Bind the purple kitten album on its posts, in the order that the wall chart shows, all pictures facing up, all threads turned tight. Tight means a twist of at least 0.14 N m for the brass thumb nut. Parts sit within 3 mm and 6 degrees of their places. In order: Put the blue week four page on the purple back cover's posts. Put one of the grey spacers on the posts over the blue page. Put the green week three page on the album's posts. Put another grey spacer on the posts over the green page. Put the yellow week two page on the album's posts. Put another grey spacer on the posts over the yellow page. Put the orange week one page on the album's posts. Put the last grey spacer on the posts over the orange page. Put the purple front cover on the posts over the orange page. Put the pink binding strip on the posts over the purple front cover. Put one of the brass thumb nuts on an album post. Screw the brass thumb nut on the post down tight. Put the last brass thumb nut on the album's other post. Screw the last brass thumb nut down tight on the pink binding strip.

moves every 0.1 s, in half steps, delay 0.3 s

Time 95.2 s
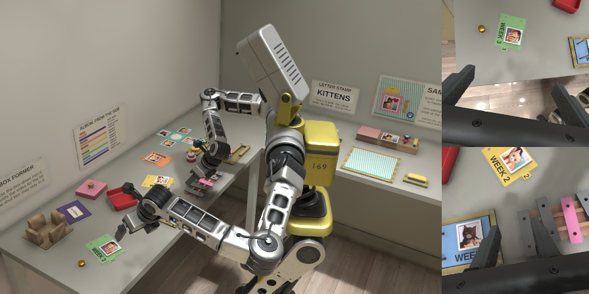C530 R477732582450582529551501586043e494667633 L442701476461582542574500568110e528673426

hold
hold
R493506496500502500489
R488512492
R492526494
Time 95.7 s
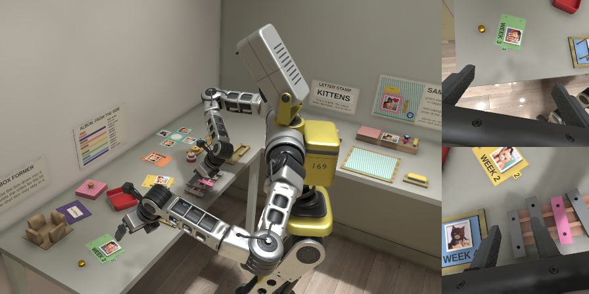C530 R479733584450582529551500586043e495668637 L442701476461582542574500568110e528673426

R497540498
R500546500
R501544498
R500532500
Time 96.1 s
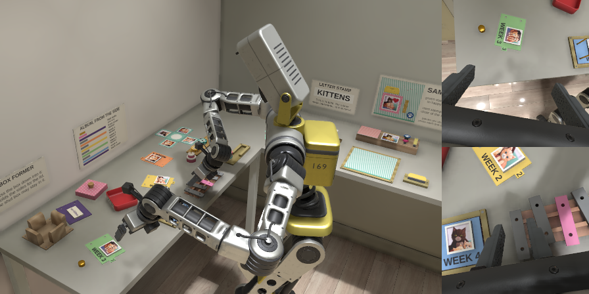C530 R477737583451582530552500586032e495671635 L442701476461582542574500568110e528673426

R500518500
hold
R500502500
hold
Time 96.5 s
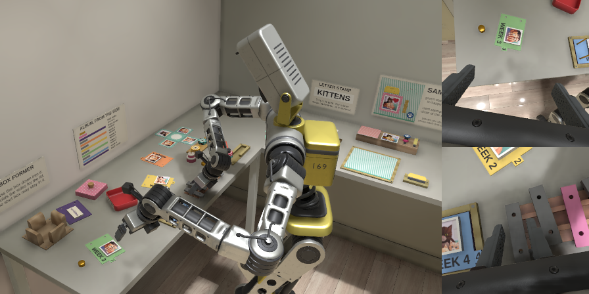C530 R477745583451582530552500586032e495675634 L442701476461582542574500568110e528673426

R500500500
R500500500501500498486
hold
R500500500500500500500
hold
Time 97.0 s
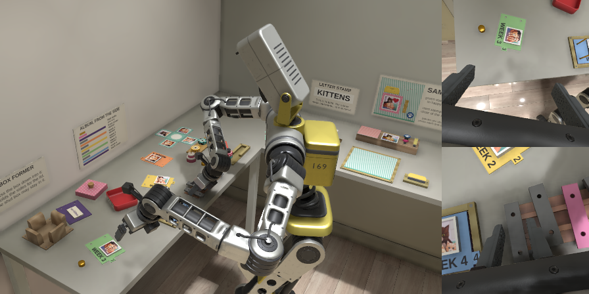C530 R477746583451582529552500586032e495676634 L442701476461582542574500568110e528673426

hold
hold
R500490500e498488496
R500476500
R498450496
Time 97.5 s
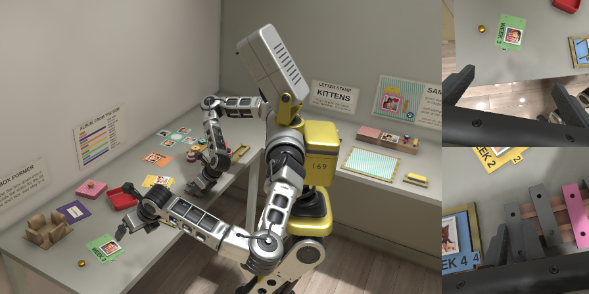C530 R477746583451582530552500586021e495676634 L442701476461582542574500568110e528673426

R497426491
R490424469
R479440445
R469466424500498500500
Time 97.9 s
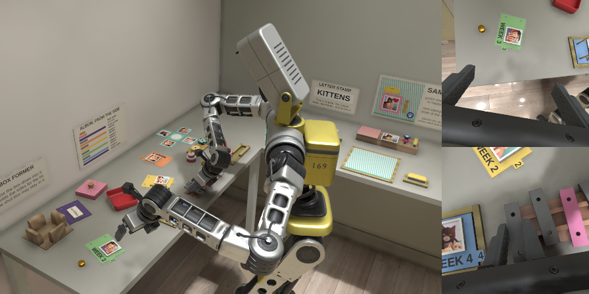C530 R477740583451582530552500586021e494672634 L442701476461582542574500568110e528673426

R466490412e479494416
R466516412500498500500
R468532418
R478530444
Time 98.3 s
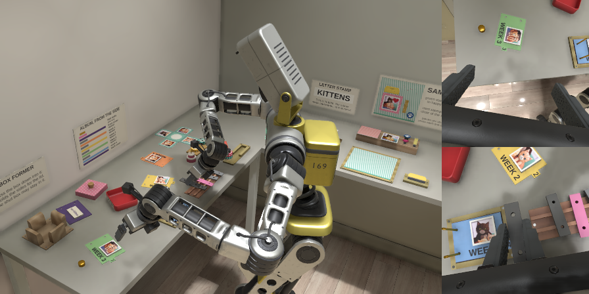C530 R473727572451582529551500586021e491667626 L442701476461582542574500568110e528673426

R489520471499498502500
R495510489
R499504497
hold
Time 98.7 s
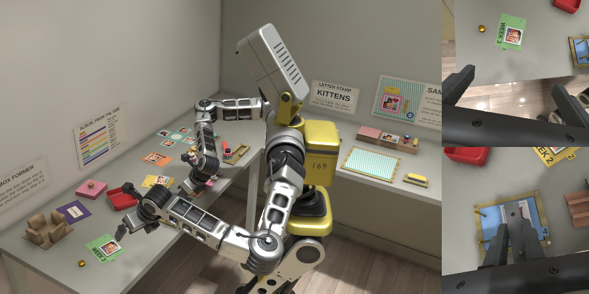C530 R466732555451582529551499586021e489670609 L442701476461582542574500568110e528673426

hold
R493502496
R483502489
R470502480499500497500
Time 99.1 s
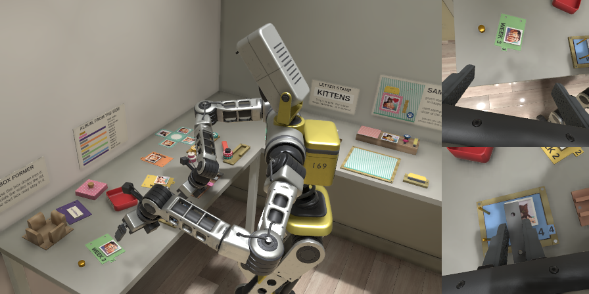C530 R466733553450582529550500587021e489670608 L442701476461582542574500568110e528673426

R460504473
R455506470
R459504472498498499500
R472502481
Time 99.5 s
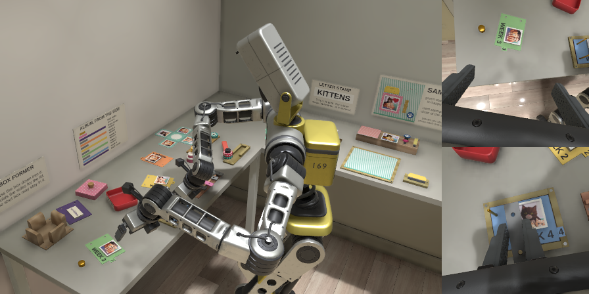C530 R461733550451582529550500587021e489671605 L442701476461582542574500568110e528673426

R485502490
R495506497
R498512499
R500514500
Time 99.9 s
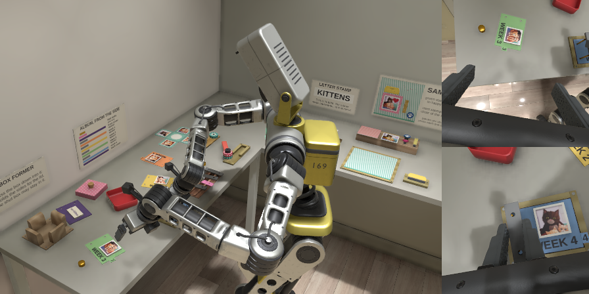C530 R453735545452583528550500587021e489671600 L442701476461582542574500568110e528673426

R500512500
hold
hold
hold
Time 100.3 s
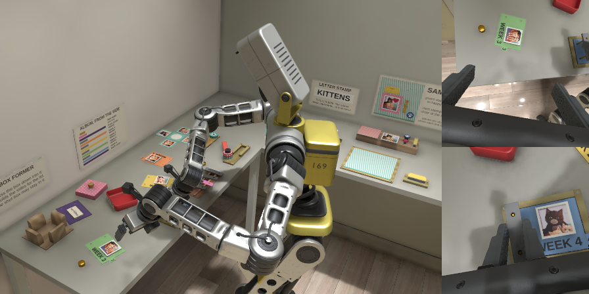C530 R453737545452583528549500587021e490673599 L442701476461582542574500568110e528673426

R500506500
R500516500
R500530500
R501540498
R501534498
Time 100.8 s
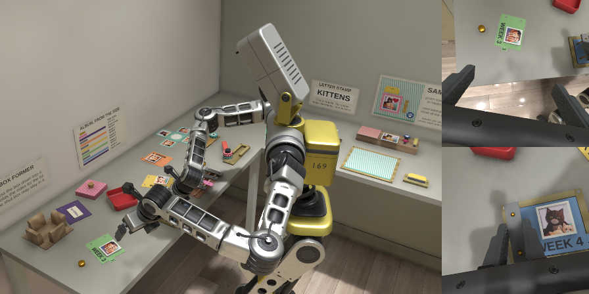C530 R453738545451583528549500587021e490673599 L442701476461582542574500568110e528673426

R500522500500500500509
hold
hold
hold
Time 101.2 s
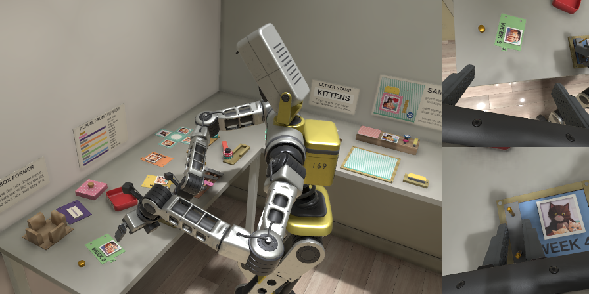C530 R453745545452583528549500587021e491677597 L442701476461582542574500568110e528673426

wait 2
R499490502 L493506507
R499474502 L480514518
R500446500 L461532536
R502424504 L444548551
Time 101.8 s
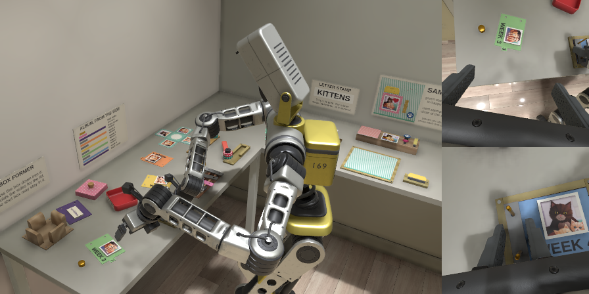C530 R453746545452583528549500587030e491678597 L442701476461582542574500568110e528673426

R506426523500498500500 L432554561
R512444547500496500500 L429554563500498500464
R518470573501494498500 L429556566
R523490591501492498500 L430558564
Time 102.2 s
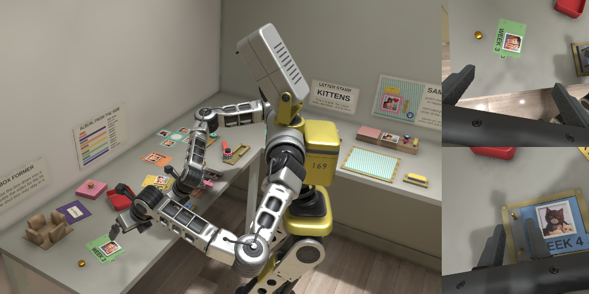C530 R453733546451583527549500587030e489670602 L432709485462582542574500567110e514685435

R524500601500492500500 L434568559
R525502602500492500500e523482605 L442576550
R526502600500492500500 L459566535501498503500
R525500599500492500500 L477548520
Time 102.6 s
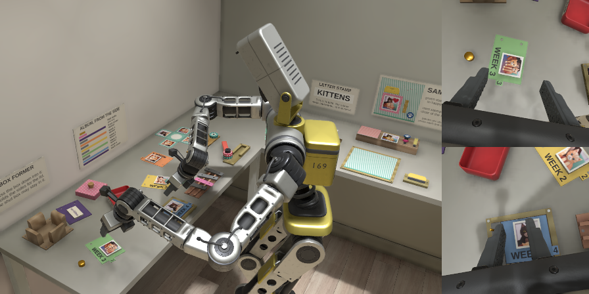C530 R457727560451583525545500589030e489666616 L419720498462582542573499568074e504691445

R524500601501492498500 L490526508
R525498602501492498500
R526500600500492500500e573482595
R525500599500492500500e586484594
